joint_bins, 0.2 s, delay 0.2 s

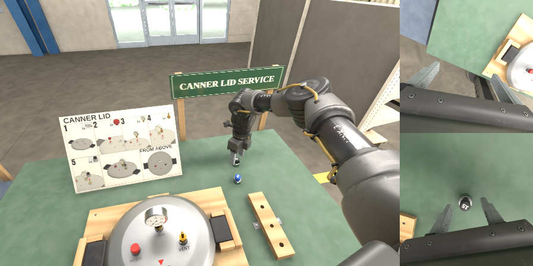R joints 91 35 -124 58 -61 18 93, 615 -445 46, 0 0 -100, 40 -91 0, 60. L joints -35 137 32 123 -58 24 157, 434 367 282, 0 0 -100, 0 -100 0, 110. Torso joints 774. Base. Head -25 38. Camera 128 -37 663, 71 -33 -62, -42 -91 0

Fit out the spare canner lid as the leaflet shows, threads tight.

126 127 128 127 129 128 128 139 128 128 128 128 128 128 128 255 128 128 128 128 128 128
